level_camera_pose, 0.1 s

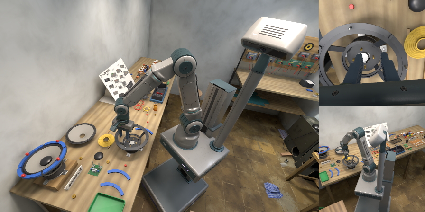R -137 692 574, 0 100 0, -96 0 28, 31. Base. Camera 848, 6 62 79, 99 -10 0
R466673393500600500404500528031 B500500500

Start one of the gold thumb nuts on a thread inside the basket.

R455673384500600500406500534031
